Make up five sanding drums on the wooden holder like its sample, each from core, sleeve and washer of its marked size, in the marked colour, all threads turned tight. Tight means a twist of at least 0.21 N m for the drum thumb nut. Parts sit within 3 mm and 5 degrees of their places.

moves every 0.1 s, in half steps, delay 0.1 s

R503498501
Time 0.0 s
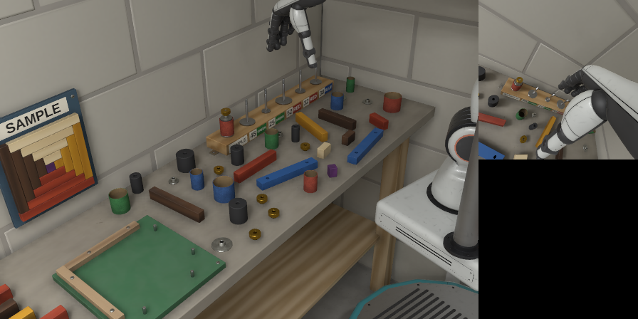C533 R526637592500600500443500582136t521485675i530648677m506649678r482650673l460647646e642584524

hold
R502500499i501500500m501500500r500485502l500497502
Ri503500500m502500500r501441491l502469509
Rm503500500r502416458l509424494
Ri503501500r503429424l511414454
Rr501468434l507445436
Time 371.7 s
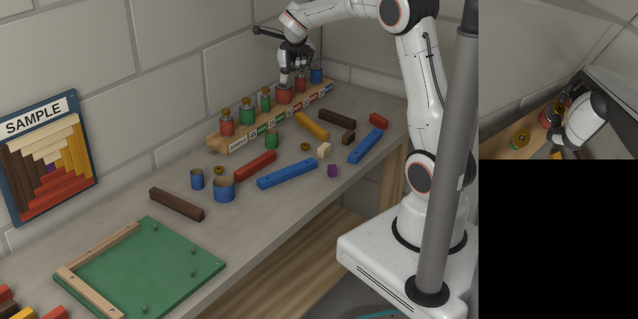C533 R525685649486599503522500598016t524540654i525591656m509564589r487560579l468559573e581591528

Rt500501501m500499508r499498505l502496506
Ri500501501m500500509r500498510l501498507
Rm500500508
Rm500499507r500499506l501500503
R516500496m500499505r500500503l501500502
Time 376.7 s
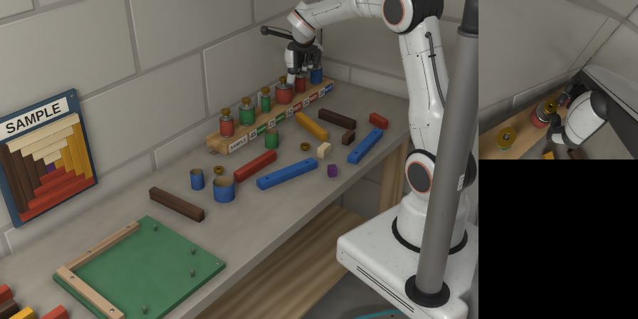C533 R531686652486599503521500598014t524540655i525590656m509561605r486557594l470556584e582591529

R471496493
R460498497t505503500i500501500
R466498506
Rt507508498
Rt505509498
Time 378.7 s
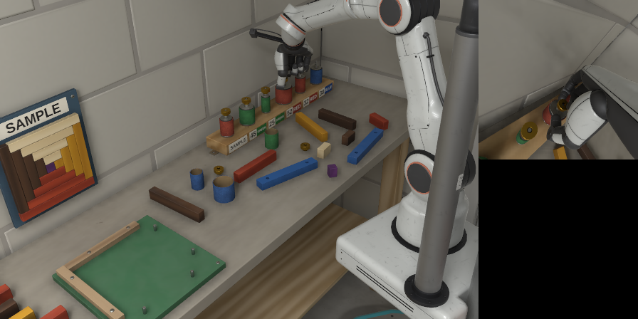C533 R524686646486599503521500598018t524541655i524599658m509561605r486557594l470556584e581590526

R523500497i500491498
R525500529i501491498
R516500549i500496499
R502498551i500501500
R490498528i499503500
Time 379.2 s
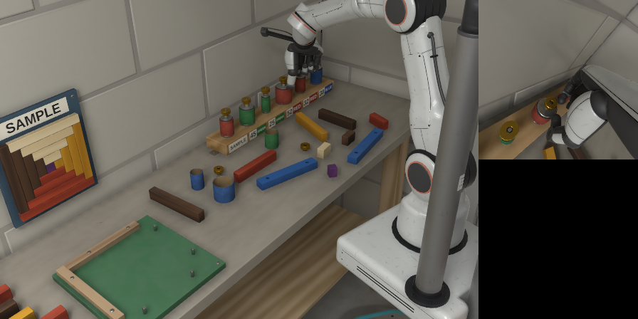C533 R531686649486599503521500598014t524541655i525590656m509561605r486557594l470556584e583590527

R478498499
R466496492i500501500
R460498502t506503499
R464498517t508505499
R476498525t508509498
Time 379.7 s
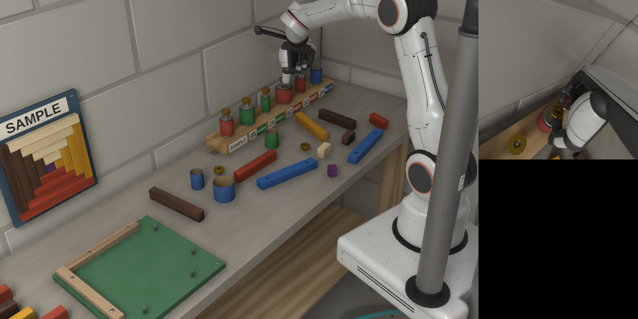C533 R524686652486599503521500598022t522534656i524593656m509561605r486557594l470556584e579593532

R479498502t504510498
R478498468
R486496445t498501500
R501498445t497497500
R516498471t497497501
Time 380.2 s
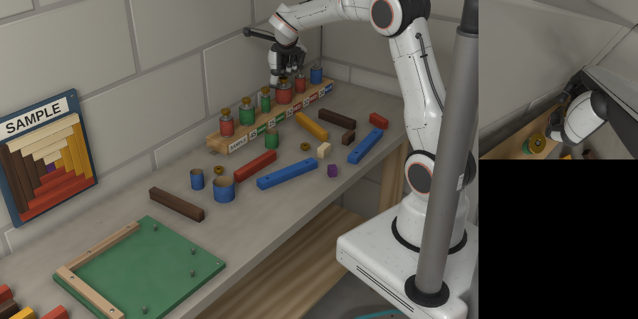C533 R518686649486599504522500598012t528544654i524593656m509561605r486557594l470556584e578592529

R524500501
R535500507
R545500494t499499500
R541500479i499496499
R527502471i500493498
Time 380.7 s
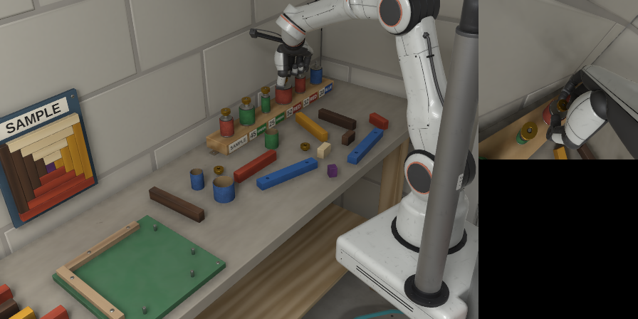C533 R524686646486599503521500598018t525541655i524598658m509561605r486557594l470556584e581590526

R521500498i501492498
R524500531i501492498
R516500549
R502498551i500501500
R489498526
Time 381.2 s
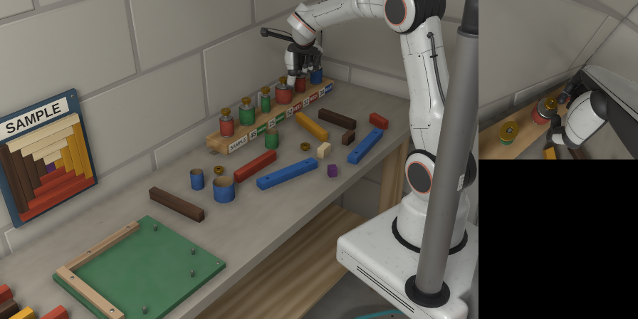C533 R531687649486599503521500598015t524540655i525590656m509561605r486557594l470556584e583590527

R480498498t501501500
R466496492t504503500i500501500
R458498503t506503500
R464498517t508506499
R476498525t507509498
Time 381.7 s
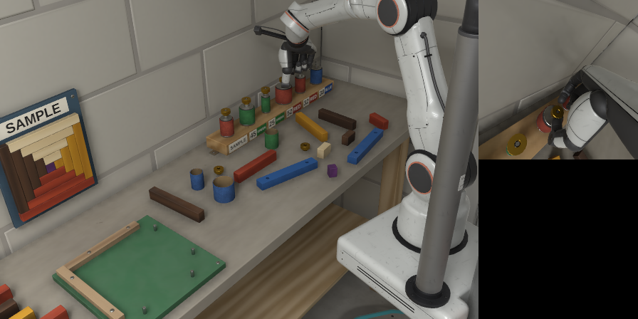C533 R525686652486599503521500598022t520534656i525592656m509561605r486557594l470556584e580592531

R481498501t503509497
R478498468t501507498
R486496445t498501499
R500498444t497498501
R515498470t497496501
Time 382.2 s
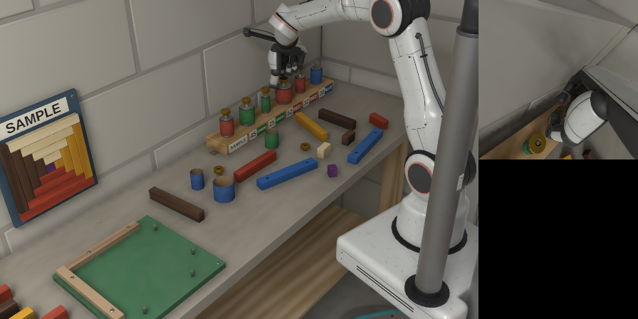C533 R518687649486599503522500598012t527544653i525593656m509561605r486557594l470556584e578592529

R522500501
R522500510
Ri499499500
hold
hold
